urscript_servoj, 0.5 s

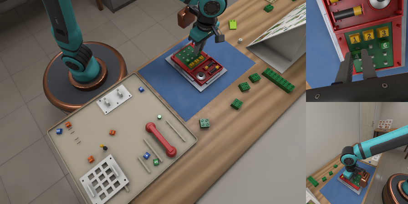R joints -22 9 100 0 71 -143, 684 248 65, 0 0 -100, -26 -97 0, 17. Camera 846 -274 646, -27 33 -91, 81 59 -3
servoj([-0.3784, 0.1489, 1.7421, -0.0014, 1.2463, -2.4986])
rq_move(215)

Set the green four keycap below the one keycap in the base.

servoj([-0.3765, 0.1508, 1.7549, -0.0014, 1.2317, -2.5003])
rq_move(255)
